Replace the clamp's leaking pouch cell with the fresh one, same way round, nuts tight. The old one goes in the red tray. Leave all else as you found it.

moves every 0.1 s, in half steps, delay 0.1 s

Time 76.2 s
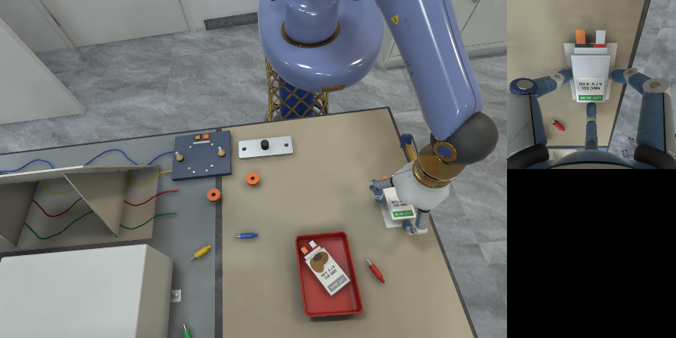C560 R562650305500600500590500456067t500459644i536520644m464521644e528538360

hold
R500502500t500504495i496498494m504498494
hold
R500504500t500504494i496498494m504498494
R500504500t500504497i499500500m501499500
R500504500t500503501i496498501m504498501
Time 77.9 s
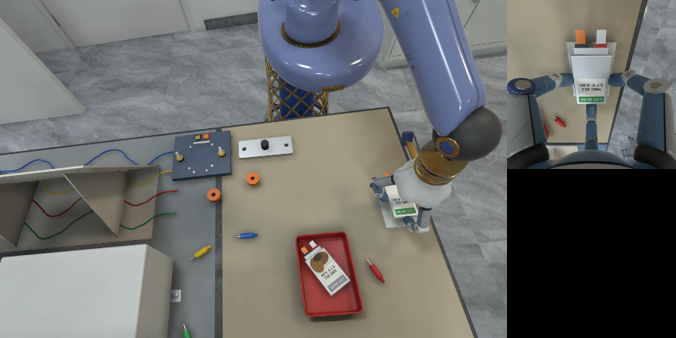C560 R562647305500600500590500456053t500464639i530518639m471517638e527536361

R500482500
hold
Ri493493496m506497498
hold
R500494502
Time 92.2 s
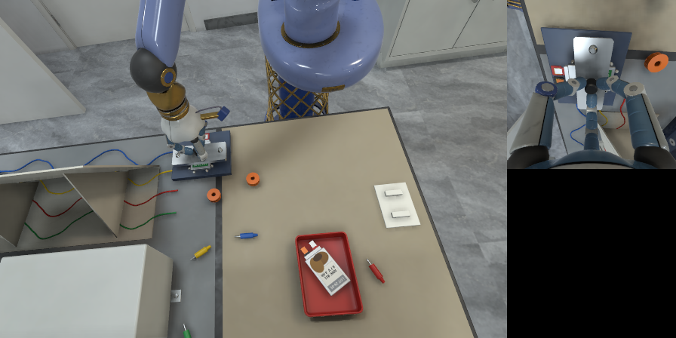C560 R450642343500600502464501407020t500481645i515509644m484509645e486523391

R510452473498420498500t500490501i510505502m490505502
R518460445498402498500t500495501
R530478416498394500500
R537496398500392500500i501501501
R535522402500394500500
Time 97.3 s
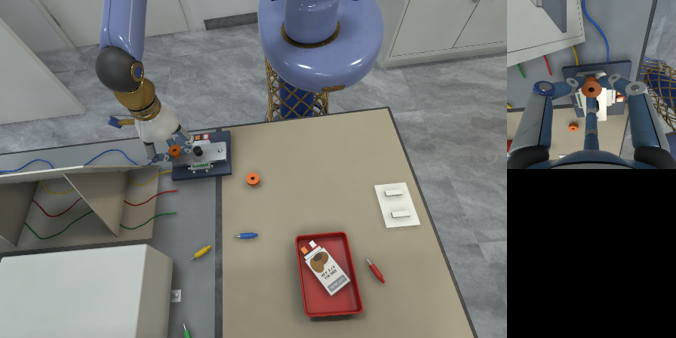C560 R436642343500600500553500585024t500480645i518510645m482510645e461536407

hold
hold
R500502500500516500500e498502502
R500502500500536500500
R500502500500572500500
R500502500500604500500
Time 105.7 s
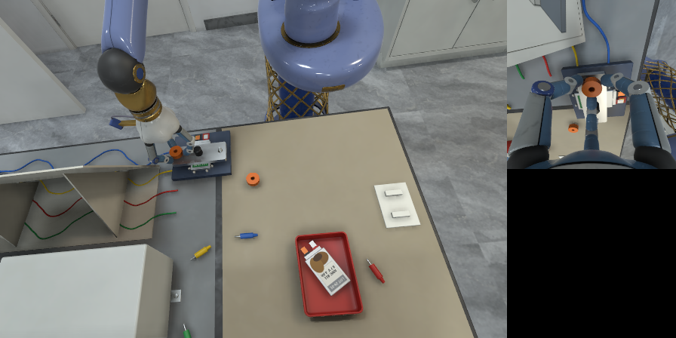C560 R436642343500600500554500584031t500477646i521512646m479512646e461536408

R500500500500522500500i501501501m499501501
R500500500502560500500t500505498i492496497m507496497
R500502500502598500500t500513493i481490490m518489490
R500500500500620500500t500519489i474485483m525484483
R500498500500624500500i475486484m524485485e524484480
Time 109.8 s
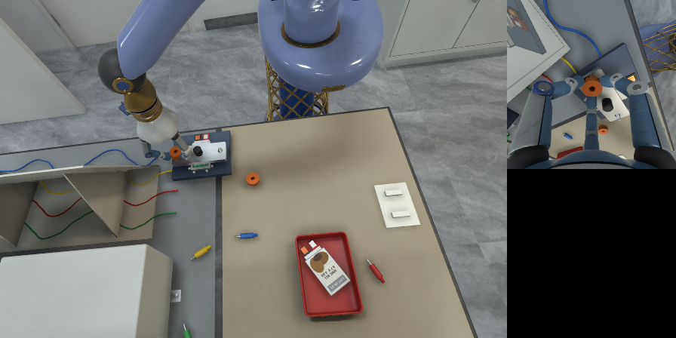C560 R437642343500600500585500552030t500478646i520512646m480512646e502536365

R500500500500464500500t500497500i502501500m497501500
R500500502500430500500i502501499m498501500
R500500502502398500500
R500500500500382500500t500498500i502501500m499501500
R500500500500378500500t500498501m498501501
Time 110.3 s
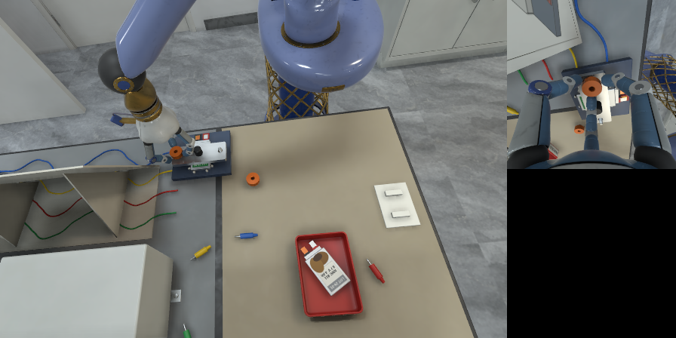C560 R437642343500600500543500590035t500475646i522513646m478513646e498533370

R500500502500378500500t500497501i502501501
R500500500500378500500
R500498500500378498500
R500498500500378498500m499501500
R500500500500378500500e472490532
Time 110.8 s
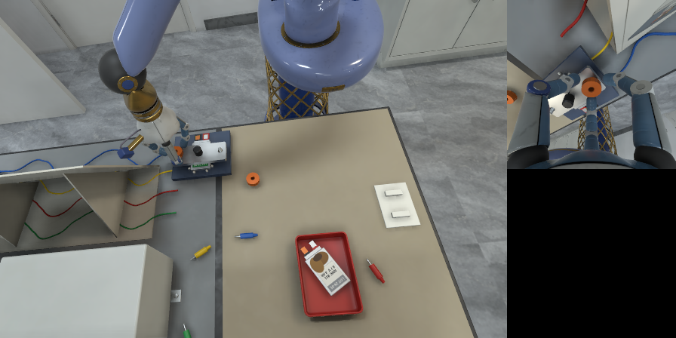C560 R437642343500600500430500572040t500472647i524514646m476514647e491530377

R500500500500380500500
R500500500500380500500
R500500500500378498500
R500500500500378498500
R500498500500378498500
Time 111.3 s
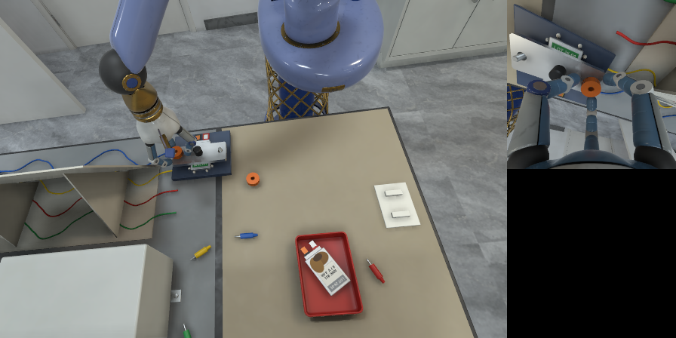C560 R437642343500600500405500470040t500472647i524514646m475515647e484529384

R500498500500378500500
R500500502500380500500
R500502500500380498500
R500500500500378498500
R500500500500378500500
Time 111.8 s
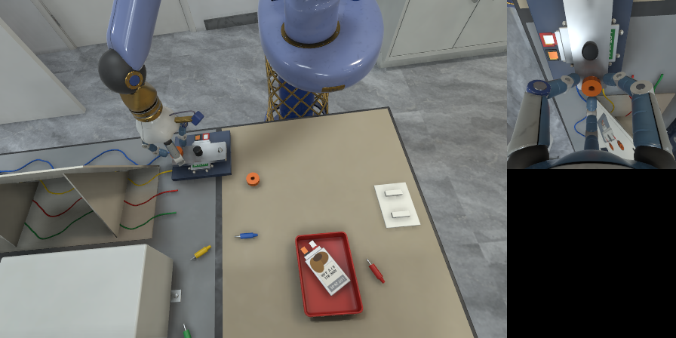C560 R436642343500600500483500401040t500472647i524514646m475515647e478529390

R502500500500378500500
R500500500500378500500e470508530
R500500500500380498500
R500500500500380498500
R502500500500378500500
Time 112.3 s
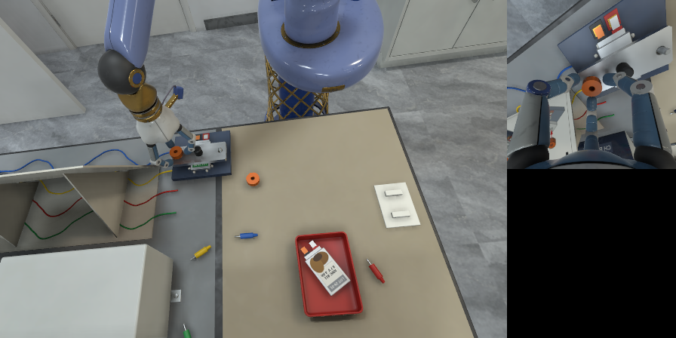C560 R436642343500600500573500432040t500472647i524514646m475515647e471531398

R500500500498378500500
R500500502498378500500
R500500500500380500500
R500500500500380500500
R500500500500378498500
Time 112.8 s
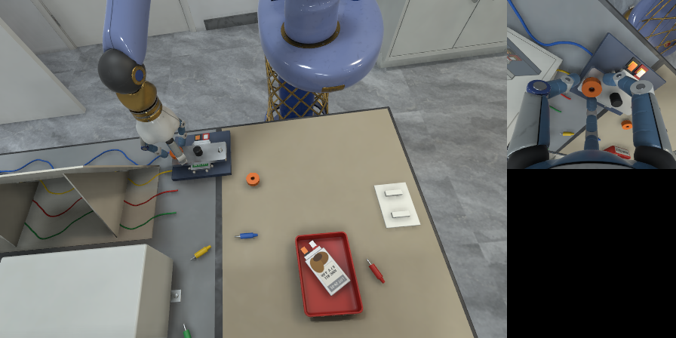C560 R437642343500600500594500535040t500472647i524514646m475515647e464534404

R500500500500386498500
R500500500500428500500
R502500500498472500500
hold
R500500500500500500500
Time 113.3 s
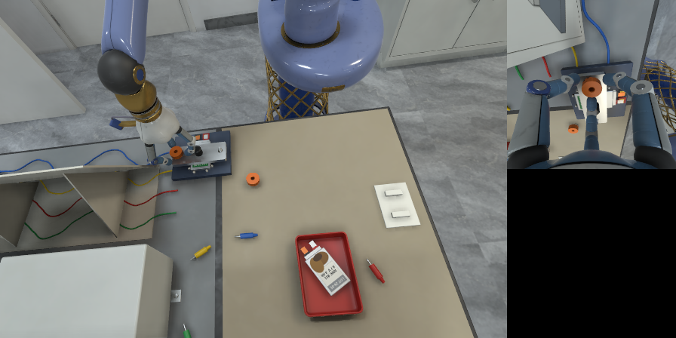C560 R437642343500600500553500585040t500472647i524514646m476514647e461537408

Rt500503500i498499500m502498500
Rt500508500i493496500m507496500
R500500500500502500500t500502499i497498499m503498499
Rt500509497i488493495m512493495
R500498500500504500500t500502500i498499500m502499500
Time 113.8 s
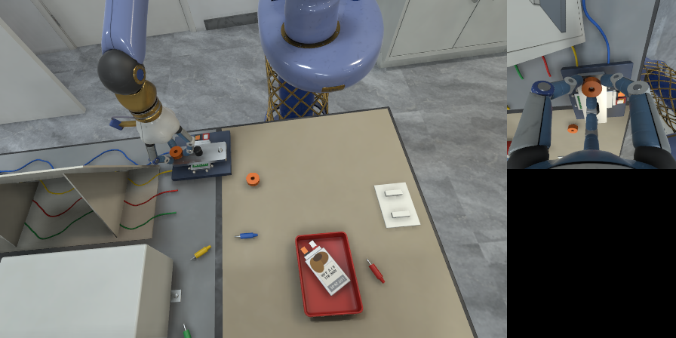C560 R436642343500600500554500584029t500477646i520511646m481511646e461537407

R500498500500510500500t500500501i502501501m499501501
R500498500500522500500t500505498i491495496m509495496
R500500500500560500500t500513493i481489489m519488489e509492493
R500500500500596500500t500519490i474486484m525484484
R500498500500616500500i475487485
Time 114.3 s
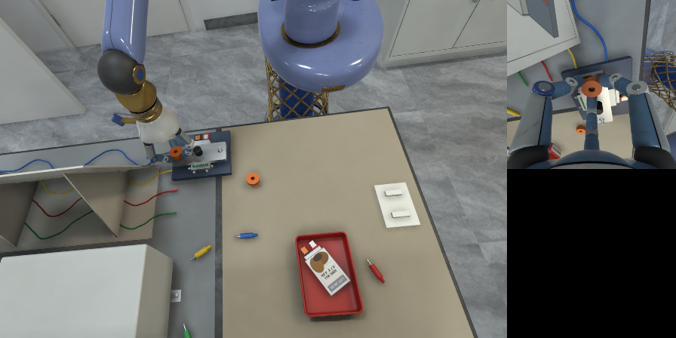C560 R436642343500600500577500564026t500479645i519510645m482511645e463535405

R500498500502620500500m523486485
R500498500502620500500i476488486
R500498500500620502500
R500498500500620502500
R500498500500620500500
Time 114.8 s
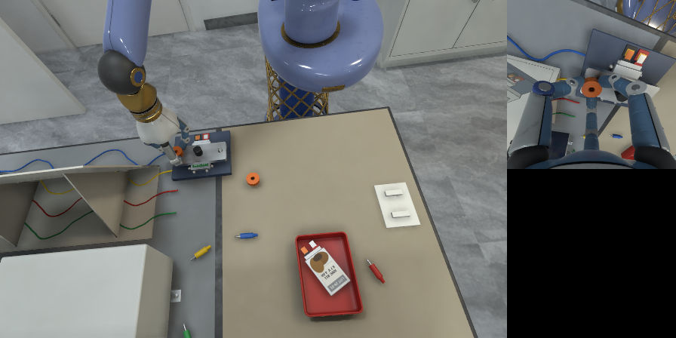C560 R437642343500600500593500463025t500480645i518510645m482510645e470531398

R500498500500620500500
R500498500502618500500
R500498500502618500500e520496477
R500498500500620500500
R500498500500620500500
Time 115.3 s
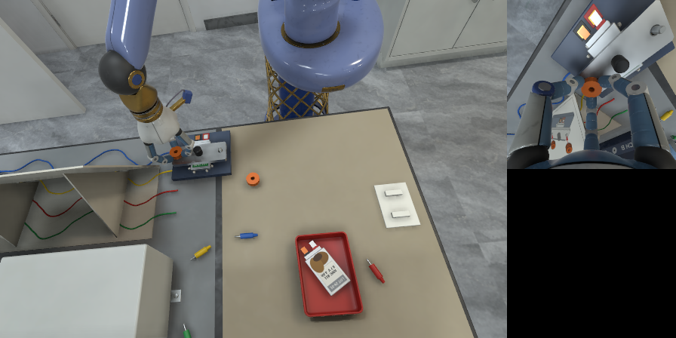C560 R437643343500600500511500401025t500479645i518510645m482510645e476529392

R500498500500620500500
R500496500500620500500
R500496500500620500500
R500498500500618500500
R500498500500618502500
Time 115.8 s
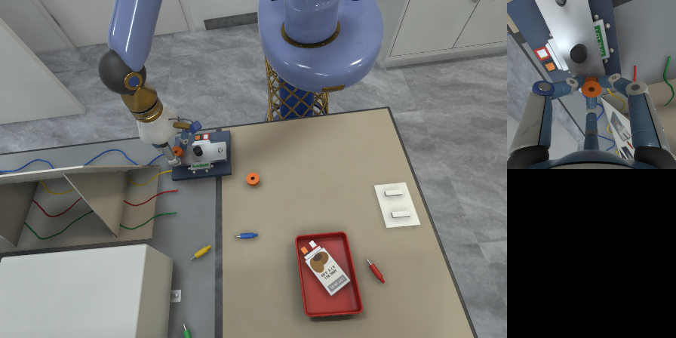C560 R437643343501600500412500453025t500479645i518510645m482510645e483528385

R500496500500620502500
R500496500500620500500
R500496500500620500500
R500496500500620500500
R500496500500620500500
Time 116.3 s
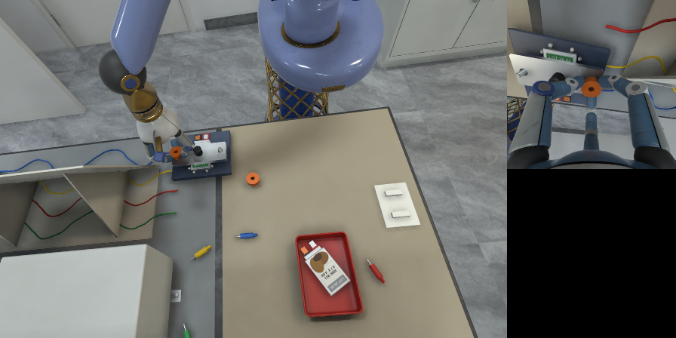C560 R437643343500600500412500547025t500479645i518510645m482510645e490530378

R500496500500618500500
R500496500502618502500e522508477
R500496500502620502500
R500496500500620502500
R500496500500616500500
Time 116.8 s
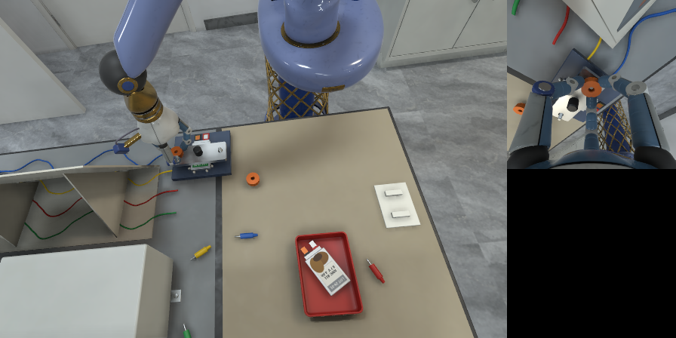C560 R437643343500600500499500600025t500479645i518510645m482510645e496532372

R500496500500602500500
R498496500500586502500
R500496500500568502500i474490485m522484485
R500496500500554500500i473493485m520481485
R500496500500542500500i472495485m519479485
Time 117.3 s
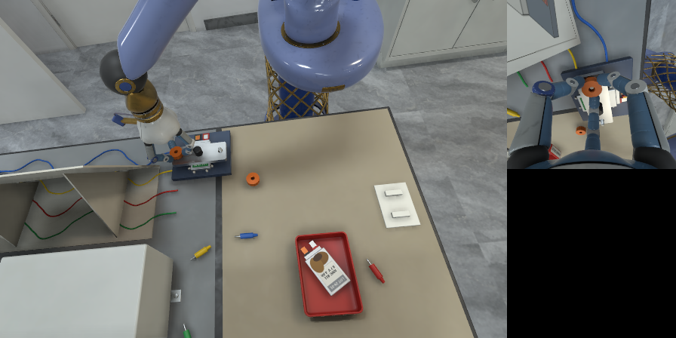C560 R437643343500600500574500568025t500480645i521505645m485515645e500535367

R500496500500532500500i471496485m518478485
R500496500500518500500t500516492i470497485m518477485
hold
Ri470498485m517476485
hold
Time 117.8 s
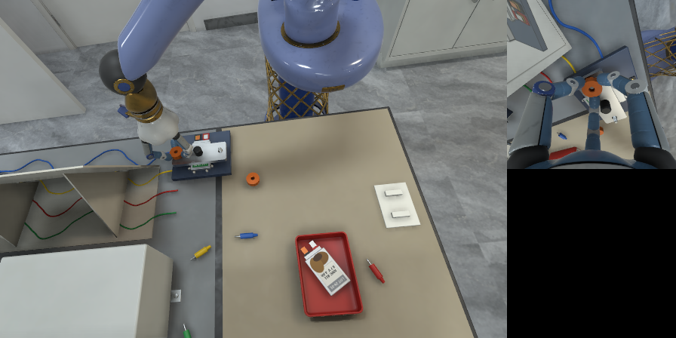C560 R437643343500600500583500556025t500480645i520506645m485515645e501536366

Rt500512494i477495489m516483489
Rt500504498i492499497m505494497
Rt500499500i501500500m500501500
R500496500500500500500t500499500m499501500
Rt500498500i501501500m499500500
R500496500500498500500t500498500i501502500m498500500
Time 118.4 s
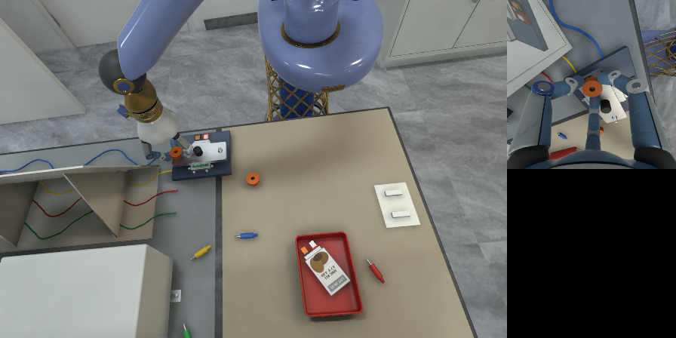C560 R437642343500600500582500557030t500479645i523507646m483516646e501536366

R500492500500490500500t500494500i504505500m494502500
R502478500500460500500t500493501i504506500m493501500
R504464500500428500500t500494501i503506500m493500500
R512458497500404500500m495499501
R523462492500392500500t500498501m497499501
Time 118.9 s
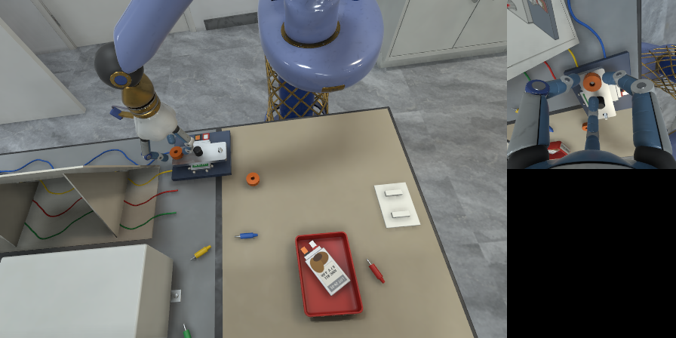C560 R437637342500600500557500582043t500471646i526514646m476517646e501531371

R543476485502386500500i500501501
R560488478502386498500m499499500
R570496473502386498500
R574498473500386498500
R574500473500386500500
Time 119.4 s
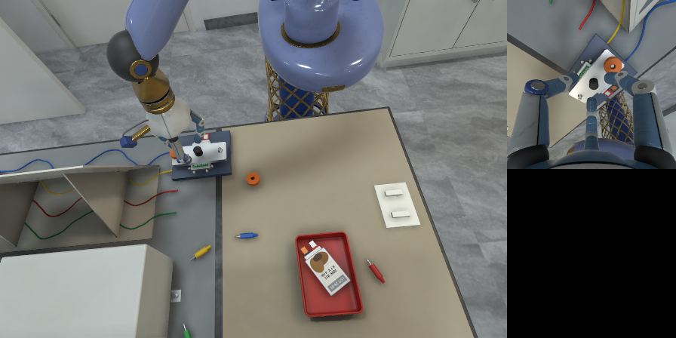C560 R451633337500600501459499591045t500469647i527515647m473515647e505523378

R574500473500386500500
R574500473500384498500
R574500473500384498500
R574500473500386498500
R572502475500386498500
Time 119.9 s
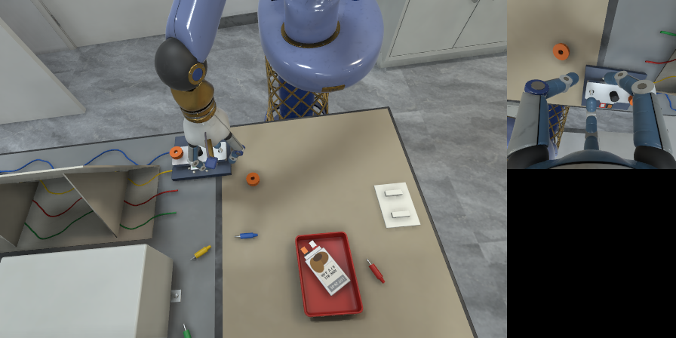C560 R472633330499600500400499500045t500469647i527515647m473515647e509519382

R562520478500386498500
R549540481500392500500
R529552488500414500500
R512550497500442498500
R500532500500470498500
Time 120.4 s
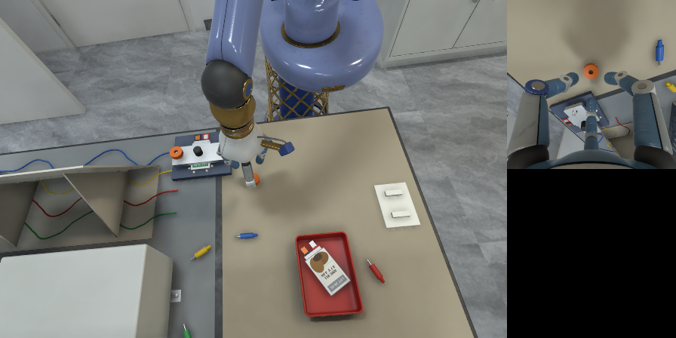C560 R483641326499600500431499428045t500469647i527515647m473515647e506522379

hold
hold
hold
R500514502
R502530502
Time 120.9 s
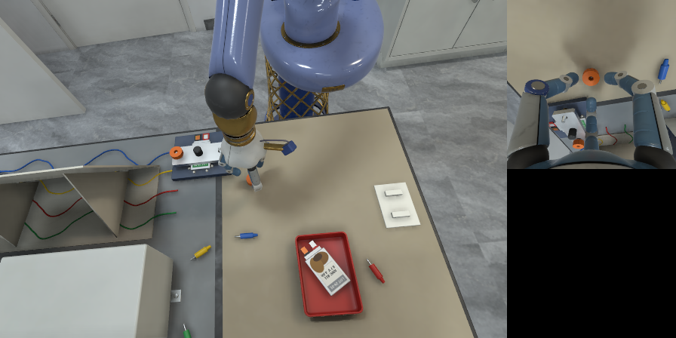C560 R483644326500600500437500422045t500469647i527515647m473515647e505523378

R502536500e487518485
R502532500
R500520500
hold
hold
